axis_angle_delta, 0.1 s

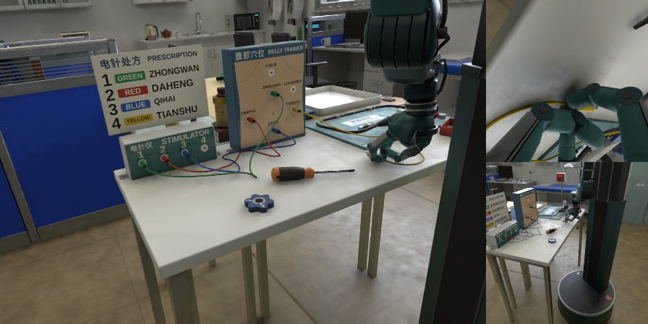R -14 -314 -1, 39 -37 -84, 61 -58 54, 16, tips 0 30 107, 8 5 137, -8 5 137. Base. Camera 231 481 348, 11 -92 -39, -99 -8 -7

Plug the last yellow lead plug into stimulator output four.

position: 0.2 -0.1 1.2; rotation: 0.01 0.00 1.00 0.5; gripper: 0.1; thumb: 0.0 -0.1 -0.2; index: -1.0 -0.6 -0.6; middle: 1.0 -0.6 -0.7
base: 0.0 0.0 0.0
